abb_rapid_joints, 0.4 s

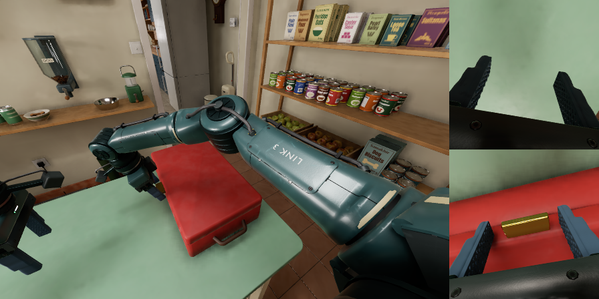R joints 97 -9 -117 52 101 -88 -37, 538 -5 103, 4 -33 -94, 100 9 1, 72. L joints 109 54 -108 114 99 -83 -28, 415 228 168, 0 0 -100, -100 -8 0, 70. Torso joints 377. Base. Head -26 35. Camera 109 -38 521, 73 -35 -58, -43 -90 0
T_ROB_R: MoveAbsJ [97.1,-8.8,-117.2,52.3,101.0,-87.9,-37.1], vmax, fine, tool0;
T_ROB_R: g_MoveTo 71.7;
T_ROB_L: MoveAbsJ [108.9,54.0,-108.4,114.1,98.9,-83.1,-27.9], vmax, fine, tool0;
T_ROB_L: g_MoveTo 69.9;
Set_torso [377.1];
Set_base [0.0,0.0,0.0];
Set_head [-25.8,35.5];

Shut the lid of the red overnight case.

T_ROB_R: MoveAbsJ [99.4,-9.6,-114.5,50.8,102.1,-91.1,-37.8], vmax, fine, tool0;
T_ROB_R: g_MoveTo 77.7;
Set_base [0.0,0.1,0.0];
Set_head [-25.6,35.5];
